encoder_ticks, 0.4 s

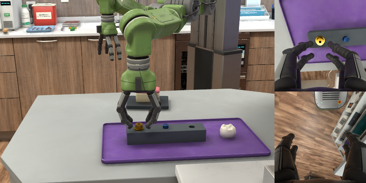R joints -9 -55 88 80 118 150 37, 358 -152 108, 0 0 -100, 0 100 0, 126, tips 18 -74 147, 18 74 147, -18 74 147, -18 -74 147. L joints 35 41 35 15 36 -111 -27, 563 533 72, 0 0 -100, -88 48 0, 34, tips 19 25 146, 18 -25 147, -18 -24 146, -18 25 147. Torso joints 782. Base. Camera 975 1329 449, -43 -85 -31, -89 46 -1
1943,1425,3050,2961,3392,3755,2473,126,18,-74,147,18,74,147,-18,74,147,-18,-74,147,2445,2511,2449,2223,2462,780,1738,34,19,25,146,18,-25,147,-18,-24,146,-18,25,147,782,0,0,2048

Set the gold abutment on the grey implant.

1943,1424,3050,2962,3392,3755,2473,126,18,-74,147,18,74,147,-18,74,147,-18,-74,147,2445,2516,2417,2228,2447,811,1723,35,19,25,146,18,-25,147,-18,-24,146,-18,24,146,782,0,0,2048
